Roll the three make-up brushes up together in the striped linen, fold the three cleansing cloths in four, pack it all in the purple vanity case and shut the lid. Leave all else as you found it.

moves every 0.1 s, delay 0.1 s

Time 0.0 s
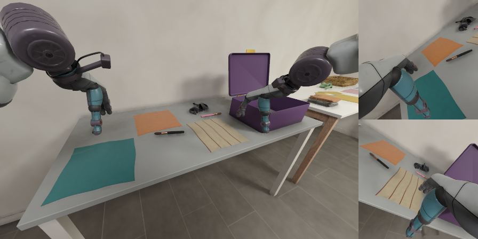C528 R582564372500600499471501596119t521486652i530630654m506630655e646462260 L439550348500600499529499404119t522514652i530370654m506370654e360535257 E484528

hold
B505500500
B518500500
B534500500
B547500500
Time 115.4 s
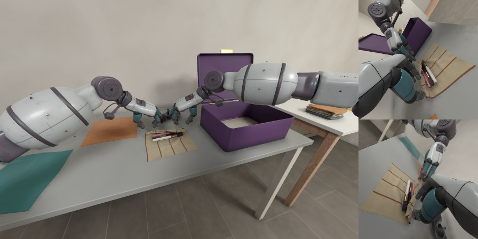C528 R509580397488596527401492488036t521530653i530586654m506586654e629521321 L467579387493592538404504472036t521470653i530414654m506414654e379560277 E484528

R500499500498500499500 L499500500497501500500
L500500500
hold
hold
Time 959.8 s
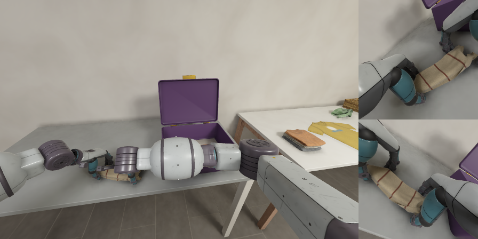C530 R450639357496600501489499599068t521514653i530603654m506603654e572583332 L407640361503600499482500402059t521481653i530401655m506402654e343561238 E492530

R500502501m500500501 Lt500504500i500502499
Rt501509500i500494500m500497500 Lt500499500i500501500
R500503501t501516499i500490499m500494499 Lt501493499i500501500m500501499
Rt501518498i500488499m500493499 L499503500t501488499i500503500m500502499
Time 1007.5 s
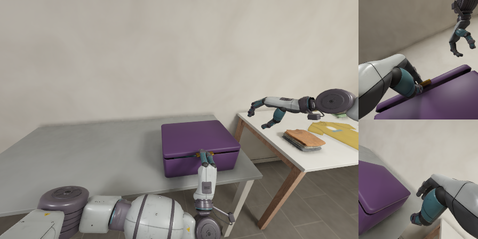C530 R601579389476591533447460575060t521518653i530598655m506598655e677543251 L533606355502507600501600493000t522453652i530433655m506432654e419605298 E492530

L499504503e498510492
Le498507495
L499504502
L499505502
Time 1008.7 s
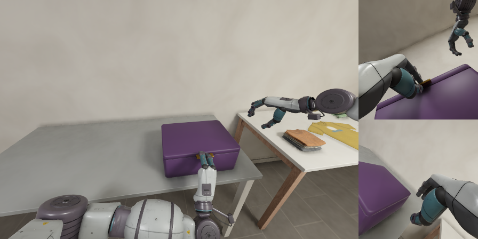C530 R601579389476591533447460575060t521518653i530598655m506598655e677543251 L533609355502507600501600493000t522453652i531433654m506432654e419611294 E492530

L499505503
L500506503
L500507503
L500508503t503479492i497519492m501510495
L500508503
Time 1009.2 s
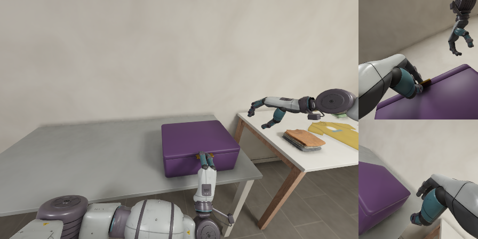C530 R601579389476591533447459575060t521518653i530598655m506598655e677543251 L533609355502506600502600494000t522452652i532432655m506431654e419611294 E492530

L499509503
L499510503
L499510503t502480492i501519492m500510496
L499500502499500500500
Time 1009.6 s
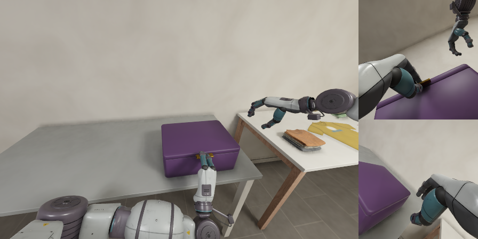C530 R601579389476591533447459574060t521518653i530598655m506598655e677543251 L533609355502506600501600494000t522451652i528430655m507430654e419611294 E492530

hold
hold
L499502502
Lt503478491i501518493
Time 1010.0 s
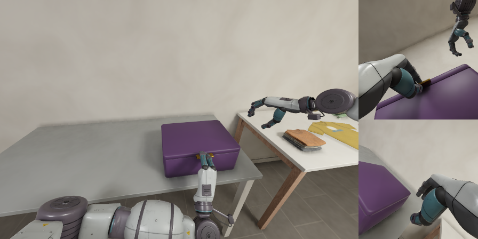C530 R601579389476591533447460575060t521518653i530598655m506598655e677543250 L533609354502506600501600494000t522452652i528432655m506431654e418611294 E492530

hold
L500500501500500500500
hold
hold
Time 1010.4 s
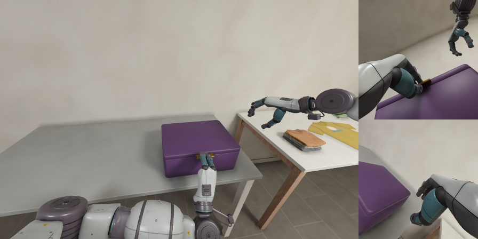C530 R601579389476591533447460575060t521518653i530598655m506598655e677543250 L533609354502505600501600495000t522452652i530432655m506431654e419611294 E492530

hold
L500500500500500500500
hold
Lm500508497
hold
Rt500498500i500501500m500502500 Lt501484494i499512496m500506498
Rt500495500i500505500m500505500 Lt500495499i500504499m500502499
Rt500491500i500508500m500508500 Lt500501500i500499500m500499500
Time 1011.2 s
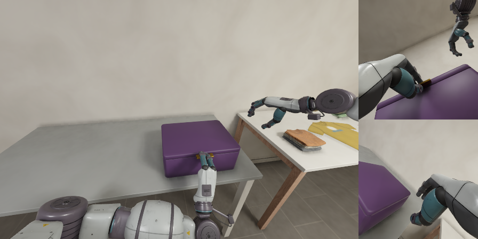C530 R601579389476591533447460575062t521517653i530599655m506599655e677543250 L533609354502505600501600495001t522453652i530432655m506431654e419611294 E492530

Rt500489500i500510500m500510500
Rt500489500i500511500m500511500 Li500499499m500499499
Rt500489500i500511500m500511500 Lt500500499m500499500
Rt500489500i500511500m500511500 Lt500503500i500497500m501496500
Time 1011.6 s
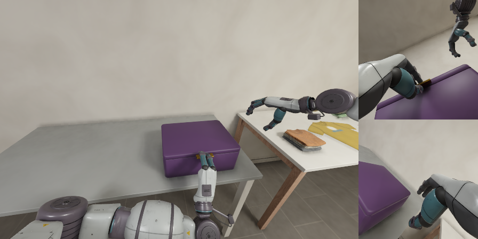C530 R601579389476591533447460575087t521505653i530612655m506612655e677543250 L533609354502505600501600495005t522455652i530430655m506430654e419611293 E492530

Rt500489500i500509500m500511500 Lt500508500i500490500m501492500
Rt500489499i500510499m500511500 Lt500512501i500487500m500489500
Rt500491498i500508499m500510500 Lt500513501i499488500m500484500
Ri500506499 Lt499509501i499492500m499490500
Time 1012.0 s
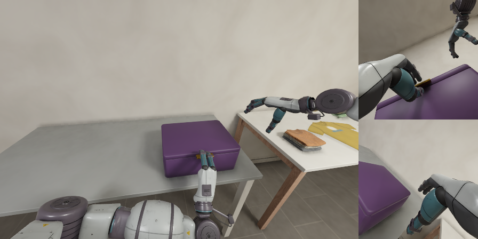C530 R601579389476591533447460575115t521490653i530625654m505626655e677543250 L533609354502505600501600495024t522464653i530419655m507420654e419611293 E492530

Lt499504500m499496500
hold
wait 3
L500500499t500503500i500498500m500498500
L501501497499500500500t500505500i500496500m500496500
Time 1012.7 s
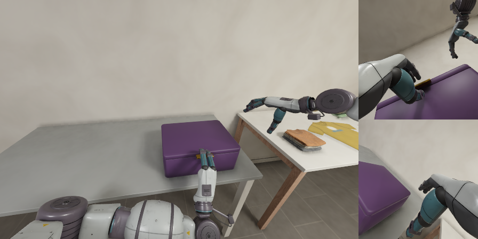C530 R601579389476591533447460575119t521486652i530629654m505630655e677543250 L533609354502505600501600495036t521470653i530414655m506413654e419611293 E492530

L502502493498500500500t500502500i500499500m500498500
L503501487t500504500i500496500m500496500
L502500483t500502500i500498500m500498500
L501500482499501500500t500505500i500495500m500495500e499502498
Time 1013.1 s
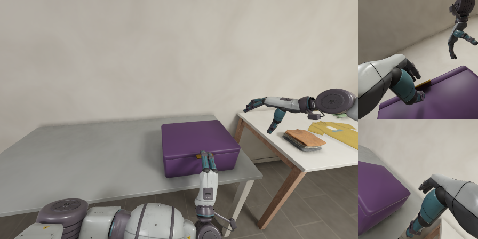C530 R601579389476591533447460575119t521486652i530630654m505630655e677543250 L534609350502507600501600493044t521474653i530410655m505409654e419613292 E492530

L500499484498501500500t500502500i500499500m500499500
L499497485496502500500t500505500i500496500m500496500
L497496485494502500500t500502500i500498500m500499500
L494493486494502500500t501505500i500495500m500495500
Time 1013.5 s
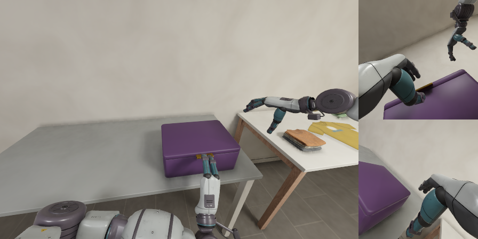C530 R601579389476591533447460575119t521486652i530629654m505630655e677543250 L534609343504512599501599488052t521478653i530406655m505406654e418614291 E492530

L492491487494503499500t501501500i500499500m500499500e487495498
L490489488494503499500t500504500i500496500m500496500e485493499
L489488488494503499500t500502500i500499500m500499500e484493498
L487487489494502500500t500505500i500495500m500495500e482492497
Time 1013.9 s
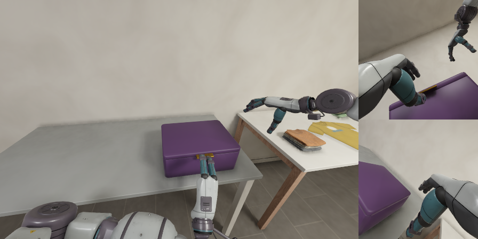C530 R601579389476591533447460575119t521486652i530629654m505630655e677543250 L531605338508521597502598479059t521482653i530402655m505402654e412612290 E492530

L486485490494502500500t500501500i500499500m500499500
L485485492495502500500t500504500i500496500m500496500
L487487493496502499500t500501500i500499500m500499500
L489490495497502499500t500505500i500495500m500496500
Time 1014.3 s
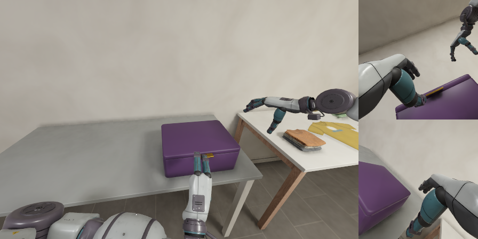C530 R601579389476591533447460575119t521486652i530629654m505630655e677543250 L525600334511529595501596471066t521485653i530399655m505399654e404609288 E492530

L492492497497501500500t500507500i500493500m501493500e490492500
L495496499t500510500i500490500m501490500
L499499500500500500500t500511500i500490500m500489500
Lt500511500i500489500m500489500
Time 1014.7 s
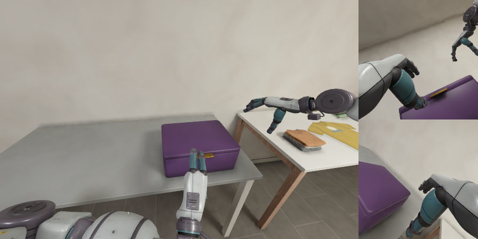C530 R601579389476591533447460575119t521486652i530629654m505630655e677543250 L522597332513532594501595468083t521493653i530390655m506390654e400606287 E492530

L500500500t500511500i500489500m500489500
Lt500511500i500489500m500489500
Lt501510499i500491499m500489500
Lt501508499i500494499m500492500
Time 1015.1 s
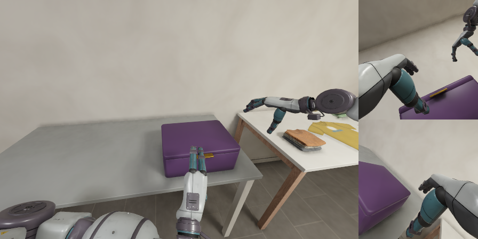C530 R601579389476591533447460575119t521486652i530629654m505630655e677543250 L522597332513532594501595468113t521508653i530374655m506376654e400606287 E492530

R499500500 Li500497499
hold
hold
hold
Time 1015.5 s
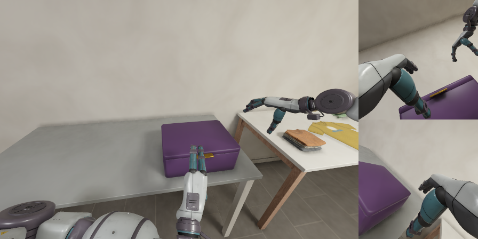C530 R601579389476591533447460575119t521486652i530629654m505630655e677543251 L522597332513532594501595468119t522514652i530370654m506370654e400606287 E492530

hold
hold
hold
hold
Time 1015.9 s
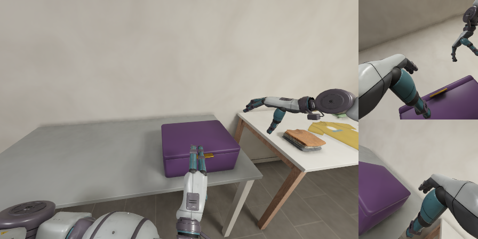C530 R601579389476591533447460575119t521486652i530629654m505630655e677543251 L522597332513532594501595468119t522514652i530370654m506370654e400606287 E492530

hold
hold
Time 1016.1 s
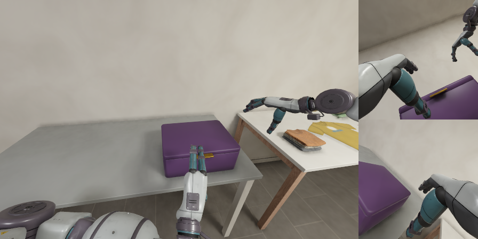C530 R601579389476591533447460575119t521486652i530629654m505630655e677543251 L522597332513532594501595468119t522514652i530370654m506370654e400606287 E492530

hold
hold
hold
hold
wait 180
done
